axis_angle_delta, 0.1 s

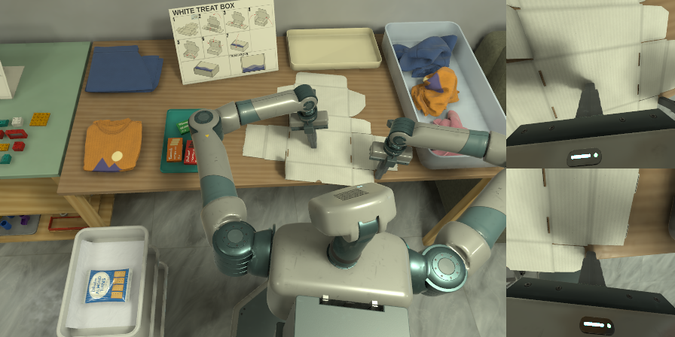R 521 -218 772, 0 0 -100, -7 -100 0, 0. L 628 21 775, 0 -25 -97, 0 -97 25, 0. Base. Camera -260 169 1981, 53 5 -85, 11 -99 1

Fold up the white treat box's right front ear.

right position: 0.1 0.6 -0.4; rotation: 0.61 0.79 0.00 0.6; gripper: 0.0
left position: 0.1 -0.1 -0.8; rotation: -0.96 -0.25 -0.12 0.3
